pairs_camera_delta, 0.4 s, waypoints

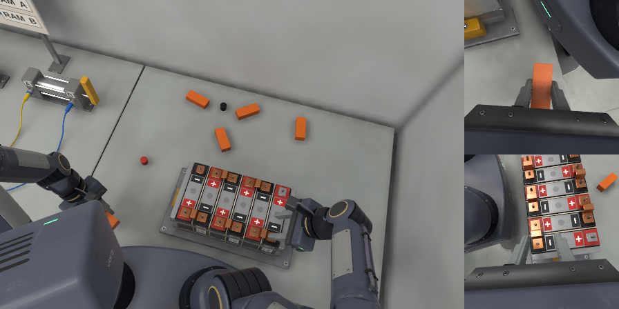R 111 178 904, -54 20 82, 32 -85 42, 45. L -360 175 1027, 33 63 71, -58 72 -37, 31. Base. Camera 1099, 4 -43 -90

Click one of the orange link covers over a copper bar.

R: position x=+108 y=-41 z=-14 rotation rx=-1.5 ry=+6.6 rz=+10.4 | L: position x=+102 y=-32 z=-89 rotation rx=+0.1 ry=-2.7 rz=-6.2 grip=-31 | base forward=+0 left=+0 turn_left=+0.0
